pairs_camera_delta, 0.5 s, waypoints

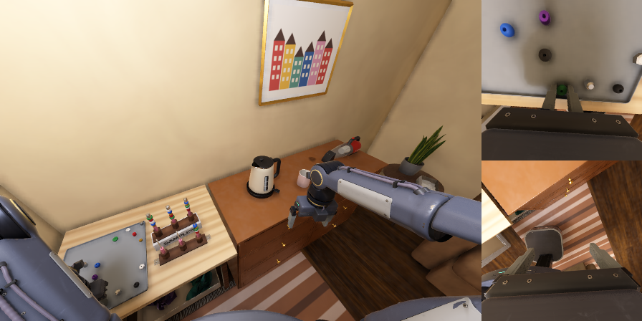R 232 216 556, 0 80 60, 100 -3 4, 110. L -498 509 565, 0 80 60, 89 -27 37, 20. Base. Camera 1568, 0 -80 -60

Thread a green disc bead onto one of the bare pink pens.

R: position x=+0 y=+0 z=+0 | L: position x=+24 y=-91 z=-26 grip=-20 | base forward=+0 left=+0 turn_left=+0.0
